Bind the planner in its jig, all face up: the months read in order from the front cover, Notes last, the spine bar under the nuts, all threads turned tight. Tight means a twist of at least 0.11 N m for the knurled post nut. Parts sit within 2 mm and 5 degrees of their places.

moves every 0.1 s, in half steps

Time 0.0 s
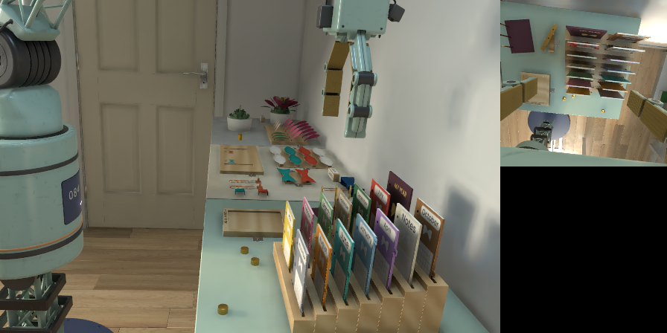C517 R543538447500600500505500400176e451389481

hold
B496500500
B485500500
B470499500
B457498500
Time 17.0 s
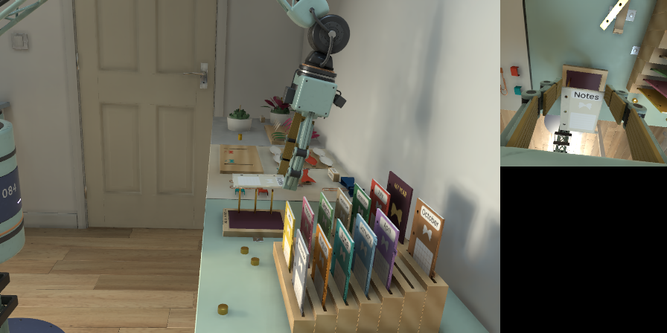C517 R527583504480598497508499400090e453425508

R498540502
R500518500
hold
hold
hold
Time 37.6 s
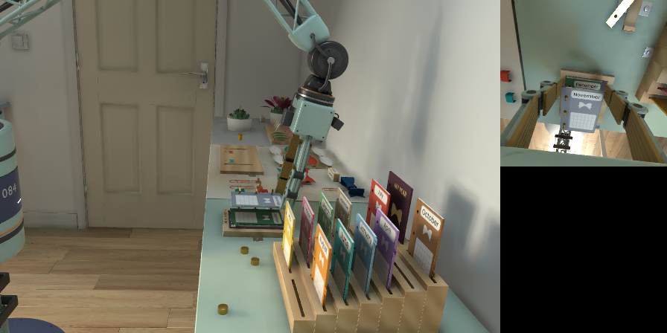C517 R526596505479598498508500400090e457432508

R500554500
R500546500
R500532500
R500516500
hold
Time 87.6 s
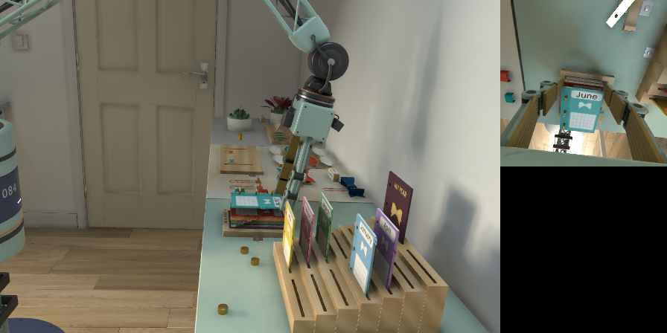C517 R526597505479598498508500400090e457432508

R500536500
R500520500
hold
hold
hold
R500500500500500500513
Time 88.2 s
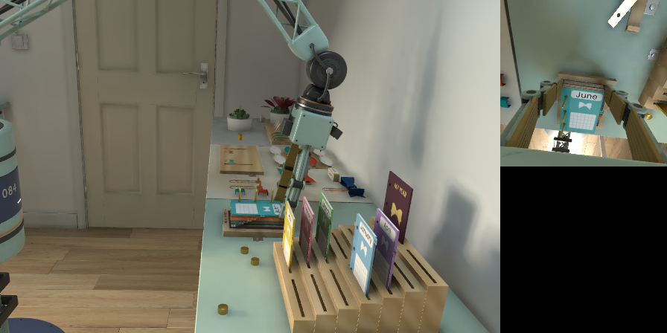C517 R526600505480598498508500400090e459435508

hold
hold
hold
hold
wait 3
R500464500500500500503
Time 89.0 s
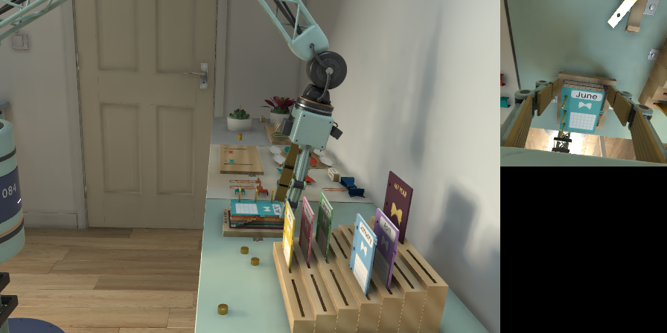C517 R526600505480598498508500400104e459435508

R500428498500500498500
R497400492499498492500
R498400486498498488500
R495402477495496480500
R493408469494494473500
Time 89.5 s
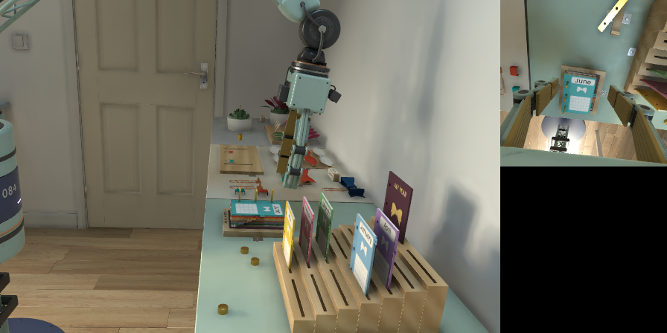C517 R526578502489599496510497401107e445416507

R493428463493492467500
R492446459495492464500
R492460459495490464500
R492464459495490464500
R492468459495492464500
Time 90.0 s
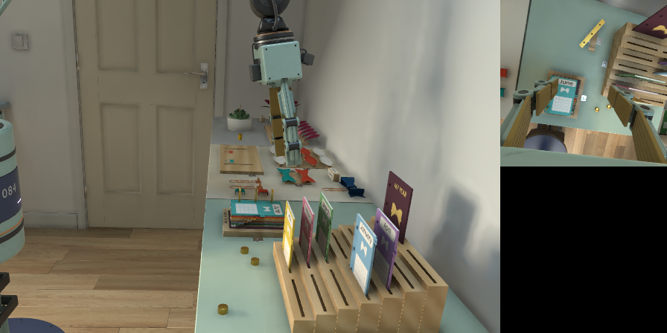C517 R524563491522597492516489402107e424395504

R491472455497492462500
R491476455499492462500
R489482453501494464500
R489486453501494464500
R491492451503494463500
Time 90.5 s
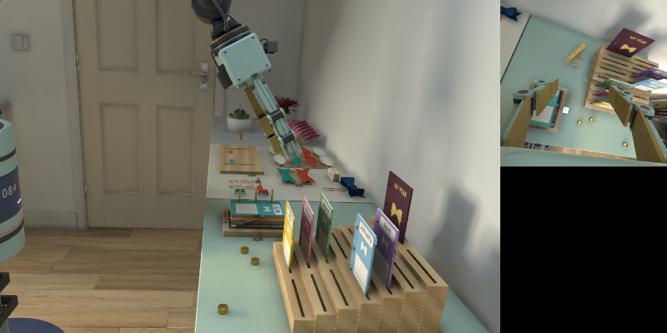C517 R521558480554584494517482403107e412387496

R492496447505494463500
R490504447509494462500
R488512447511496464500
R488518447511498464500
R491524449513500464500
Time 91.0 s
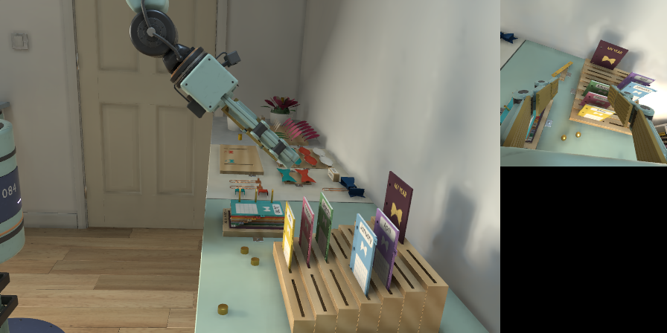C517 R518559466578563501515483403107e417394477

R490532447515500464500
R493538449517500465500
R493540451517502465500
R491542455517502465500
R494546456518502467500
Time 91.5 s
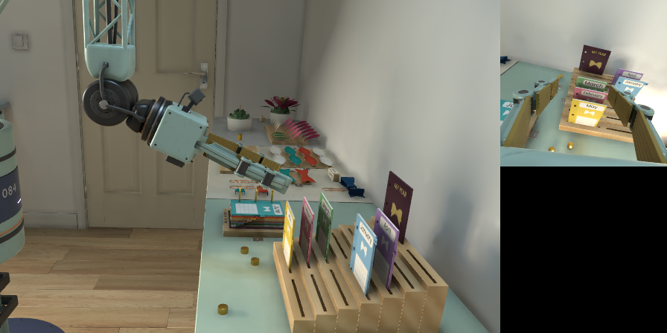C517 R515567454593537507510493401107e432418450

R503552465514502472500
R519558477511502478500
R529554488506502487500
R528540496
R516524502
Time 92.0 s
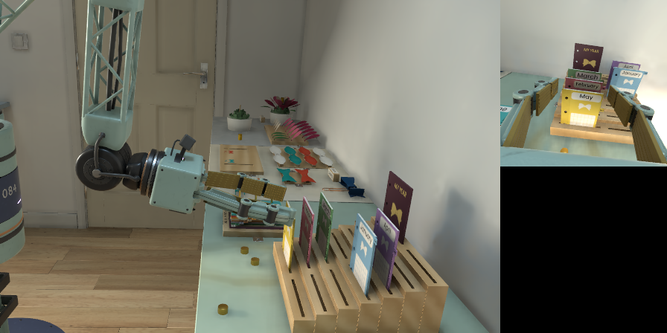C517 R519579448597521509509500400107e444443437

R508512499
R502502500500502500500
hold
R500502500500500500473
hold
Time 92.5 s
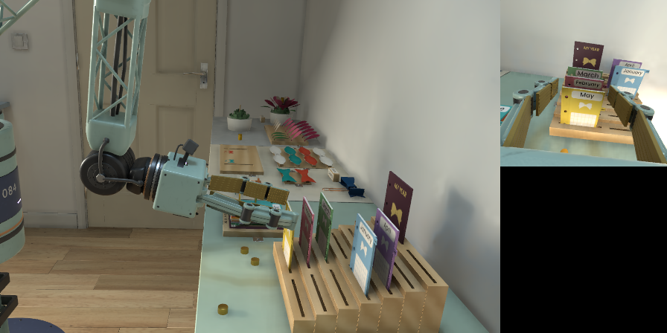C517 R520581449597521508508500400106e445445437

hold
hold
hold
R500478500
R500444500
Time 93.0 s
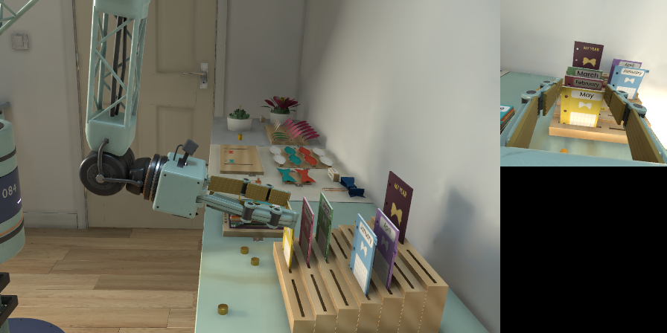C517 R520580448597521508508500400090e444444437

R501428510495500509500
R506444525491498522500
R505470538488498532500
R504488542485500536500
R505498546483500539500
